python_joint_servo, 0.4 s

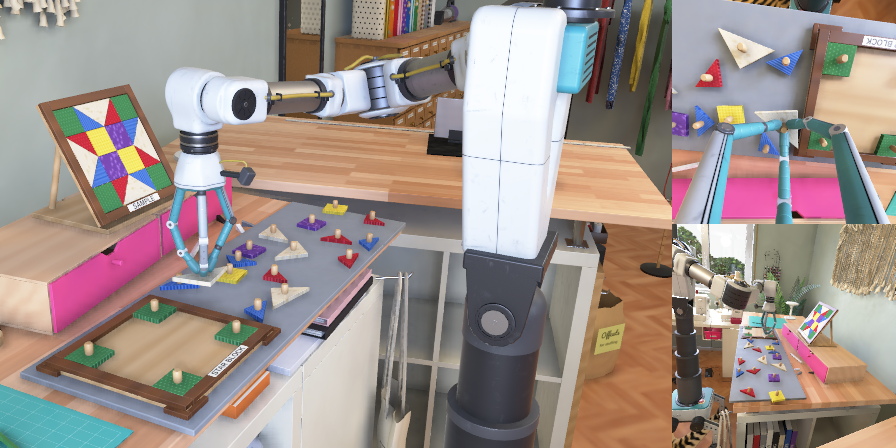R joints 68 35 -80 114 72 -95 10, 525 -99 75, 0 0 -100, 39 92 0, 7, tips 0 -10 199, 9 5 199, -9 5 199. Torso joints 501. Base. Camera -98 801 572, 37 -86 -36, -91 -41 4
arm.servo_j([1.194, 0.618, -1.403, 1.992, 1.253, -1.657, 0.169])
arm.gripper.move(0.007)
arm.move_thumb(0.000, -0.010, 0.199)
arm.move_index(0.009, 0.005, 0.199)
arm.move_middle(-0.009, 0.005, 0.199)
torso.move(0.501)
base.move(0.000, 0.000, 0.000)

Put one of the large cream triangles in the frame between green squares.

arm.servo_j([1.252, 0.403, -1.453, 1.809, 1.271, -1.642, -0.122])
arm.gripper.move(0.000)
arm.move_thumb(0.000, -0.001, 0.195)
arm.move_index(-0.004, -0.002, 0.194)
arm.move_middle(0.004, -0.003, 0.193)
